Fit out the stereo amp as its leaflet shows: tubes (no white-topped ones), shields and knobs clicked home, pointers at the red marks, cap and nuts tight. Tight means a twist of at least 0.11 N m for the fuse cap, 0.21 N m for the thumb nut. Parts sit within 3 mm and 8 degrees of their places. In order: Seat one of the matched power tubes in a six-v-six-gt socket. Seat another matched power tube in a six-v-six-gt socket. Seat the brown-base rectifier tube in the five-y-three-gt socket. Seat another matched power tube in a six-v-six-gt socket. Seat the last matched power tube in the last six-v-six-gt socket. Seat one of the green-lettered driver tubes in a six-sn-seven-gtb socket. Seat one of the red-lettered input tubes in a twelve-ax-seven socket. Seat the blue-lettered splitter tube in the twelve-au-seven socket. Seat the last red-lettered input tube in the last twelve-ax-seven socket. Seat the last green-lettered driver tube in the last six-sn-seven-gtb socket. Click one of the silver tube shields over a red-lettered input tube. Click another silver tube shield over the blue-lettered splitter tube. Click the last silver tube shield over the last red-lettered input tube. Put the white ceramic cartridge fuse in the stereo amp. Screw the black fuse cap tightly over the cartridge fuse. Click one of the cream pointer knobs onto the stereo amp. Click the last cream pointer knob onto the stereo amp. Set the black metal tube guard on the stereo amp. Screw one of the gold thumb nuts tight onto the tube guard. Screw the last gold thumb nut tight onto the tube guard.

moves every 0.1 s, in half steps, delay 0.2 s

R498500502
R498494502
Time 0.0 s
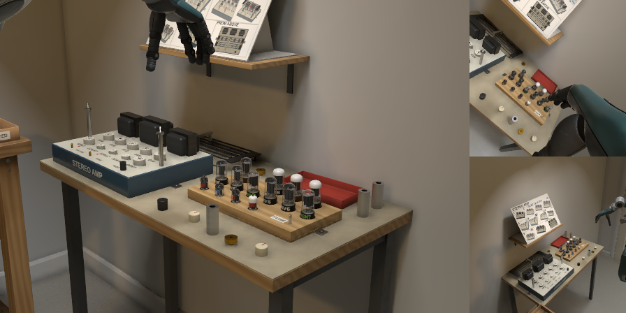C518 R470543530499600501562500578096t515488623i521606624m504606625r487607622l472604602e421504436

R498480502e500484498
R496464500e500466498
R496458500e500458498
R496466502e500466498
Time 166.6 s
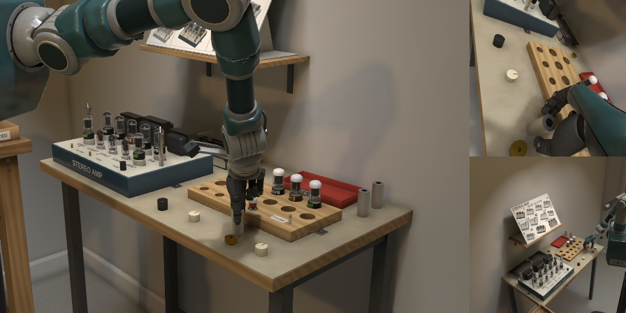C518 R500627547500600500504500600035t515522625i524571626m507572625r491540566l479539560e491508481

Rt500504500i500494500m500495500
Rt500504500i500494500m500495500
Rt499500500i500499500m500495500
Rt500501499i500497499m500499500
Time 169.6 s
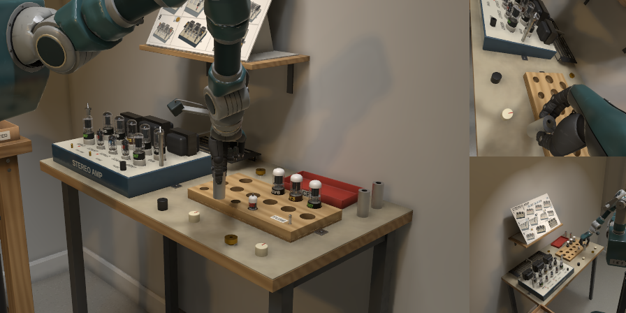C518 R488609562496600500502500600019t515529624i524562625m506563625r491540560l480537555e490497487

R435464581500498504500e533566509
R435466581502498504500
R435468581
R439470575
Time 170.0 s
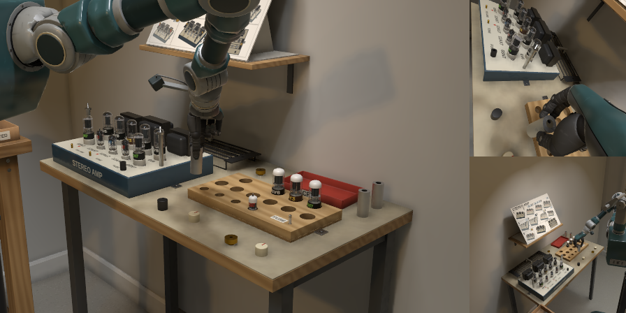C518 R475601580493600500500500600019t515529624i524562625m506563625r491540560l480537555e496506490

R444474568502500502500e518688546
R442474569e506684577
R435474577e494662618
R429476580e482628641
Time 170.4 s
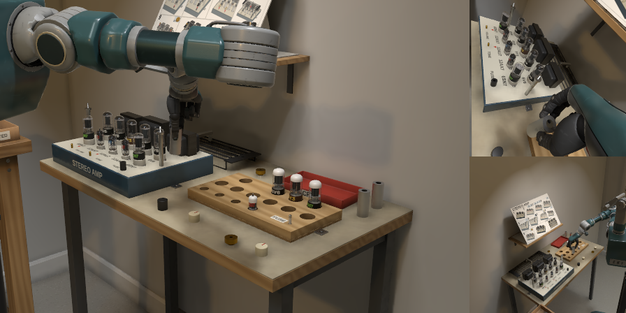C518 R464595594491600500499500600019t515529624i524562625m506563625r491540560l480537555e502541497

R427478580e474592644
R427480578500502498500
R427484578500502496500
R425488578500502496500
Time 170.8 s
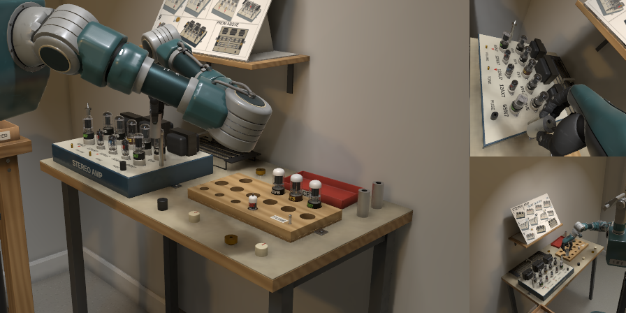C518 R448589613491600500498499600019t515529624i524562625m506563625r491540560l480537555e499570525

R425492578500502496500
R425496578500502496500
R425500580500502496500
R425504580500502496500
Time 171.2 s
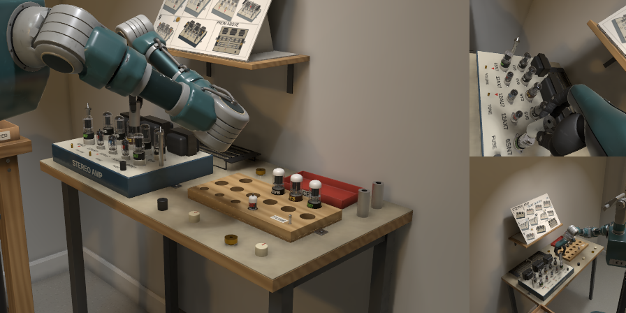C518 R432586630494600500500500600019t515529624i524562625m506563625r491540560l480537555e489578554

R425508578500502496500
R427514576502502496500
R430520572502502494500
R443528559
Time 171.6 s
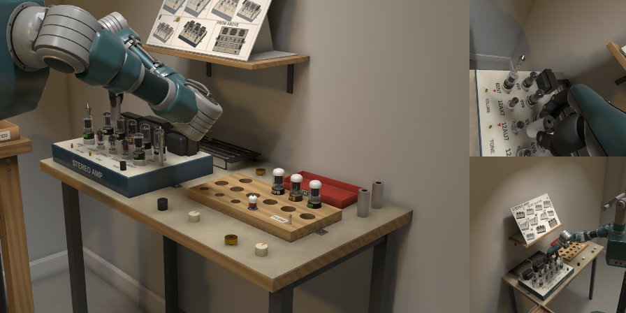C518 R416587647497600499501501600019t515529624i524562625m506563625r491540560l480537555e474578575

R463534539502502498500
R482530519
R494514505
hold
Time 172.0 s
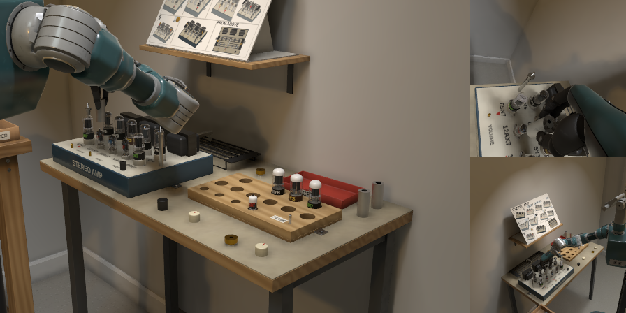C518 R404593660500600500502500600019t515529624i524562625m506563625r491540560l480537555e462578585

hold
hold
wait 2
R498500498
hold
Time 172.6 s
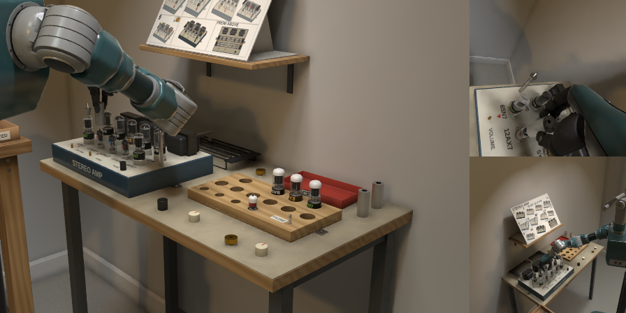C518 R404594661500600501503499600019t515529624i524562625m506563625r491540560l480537555e462579585

hold
R496500498
R494512498e502498500
R494526498
R496536500
R496544498
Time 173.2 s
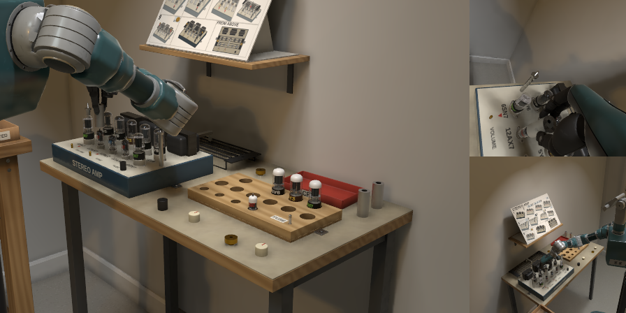C518 R403596661500600501503499600019t515529624i524562625m506563625r491540560l480537555e462579584

R498544498
R498538498
R498528500
R498520500
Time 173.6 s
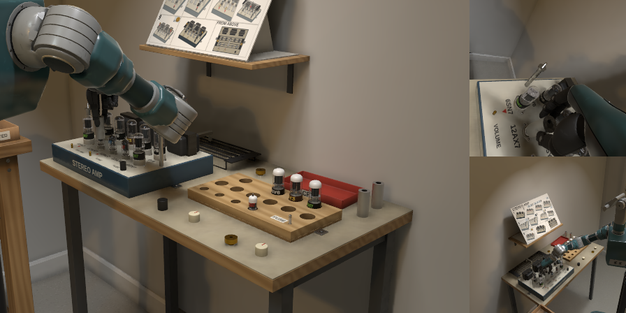C518 R403605661500600501503499600019t515529624i524562625m506563625r491540560l480537555e462582582

R498512498
R498508498
R498504500
hold
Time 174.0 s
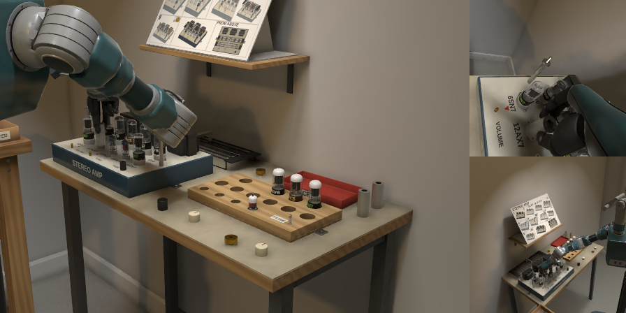C518 R403609661500600501503499600019t515529624i524562625m506563625r491540560l480537555e462585580

R496502500
R496504498
R496506498
R498506498
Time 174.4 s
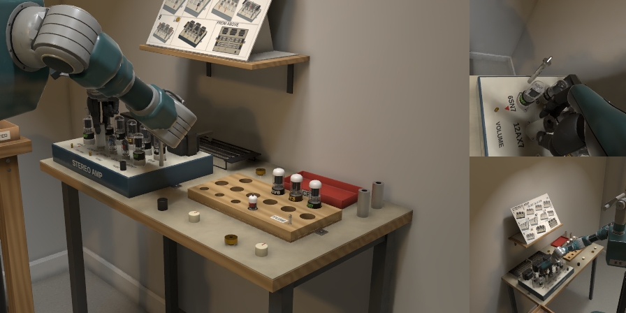C518 R403609661500600501503499600019t515529624i524562625m506563625r491540560l480537555e462585580

R498506500
hold
hold
hold
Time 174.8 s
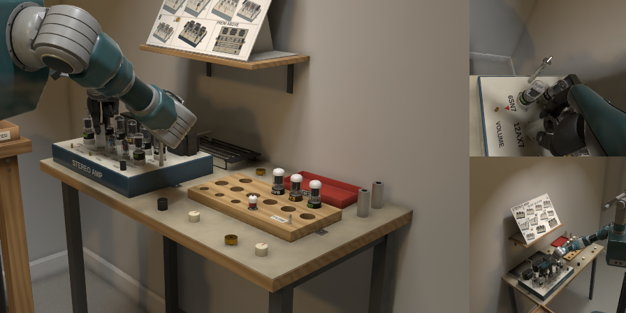C518 R403610661500600501503499600019t515529624i524561625m506563624r491540560l480537555e462585580

R498504500
R498502500
R498500500
R496496500
hold
